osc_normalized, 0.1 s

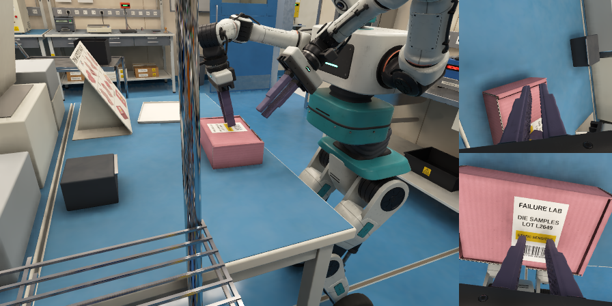R 462 -23 93, -24 1 -97, -3 -100 0, 30. L 413 125 171, 71 7 -70, 71 -2 71, 13. Base. Camera 745 837 431, -28 -85 -45, -95 30 3

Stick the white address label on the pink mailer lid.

[-0.055, 0.001, -0.018, 0.000, 0.000, 0.000, 0.53, 0.000, 0.000, 0.000, 0.000, 0.000, 0.000, 0.79, 0.000, 0.000, 0.000]
